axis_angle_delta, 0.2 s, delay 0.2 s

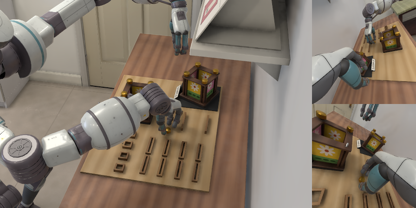R 793 219 39, -1 2 -100, 11 99 2, 33, tips 21 31 153, 34 85 155, 9 85 155. L 655 559 166, -1 -1 -100, -72 69 0, 29, tips 21 -33 153, 34 -83 155, 9 -83 154. Base. Camera 1351 -858 1114, -39 68 -62, 87 49 0

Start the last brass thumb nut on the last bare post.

right position: 0.0 0.0 -0.9; gripper: 3.3; thumb: 0.0 0.0 0.0; index: -0.1 0.1 0.0; middle: 0.0 0.0 0.0
left gripper: 2.9; thumb: 0.0 0.0 0.0; index: 0.0 0.0 0.0; middle: 0.0 0.0 0.0
base: 0.0 0.0 0.0
